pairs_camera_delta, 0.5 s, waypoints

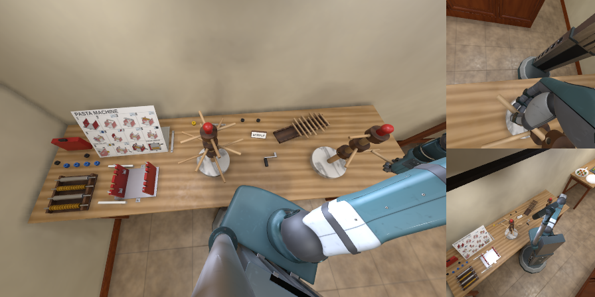R 737 65 668, 41 -6 91, -54 79 30, 7, tips 16 35 124, 23 57 125, 6 57 125. Base. Camera 1737, 0 -43 -90

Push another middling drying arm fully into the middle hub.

position x=-3 y=-2 z=+2 rotation rx=-0.4 ry=-0.3 rz=+0.1 grip=-7 thumb thumb_x=+1 thumb_y=+12 thumb_z=-4 index index_x=-1 index_y=-7 index_z=-2 middle middle_x=-1 middle_y=-6 middle_z=-2 | base forward=+0 left=+0 turn_left=+0.0
